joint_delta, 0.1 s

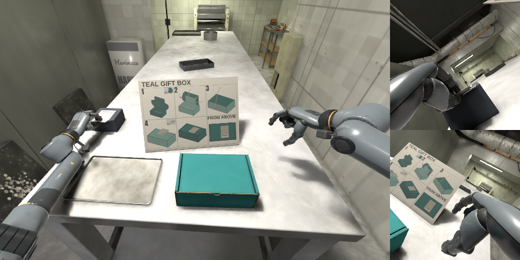R joints 18 79 -16 120 70 -38 26, 608 -264 178, 27 28 -92, 88 31 35, 44, tips 17 5 124, 27 87 125, 6 44 75, -13 40 67. L joints 29 40 -10 47 -12 22 56, 772 481 81, 81 -10 -57, -57 1 -82, 0, tips 17 -42 122, 24 -57 125, 6 -58 124, -13 -40 64. Torso joints 715. Base. Head 3 38. Camera 135 3 543, 79 4 -61, 5 -100 0

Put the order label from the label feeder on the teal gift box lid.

R503499498499500499500499t500500500i500500500m500500499r500500500 L502500498497500500500500t502486494i499512495m500508496r500500497 B500500500
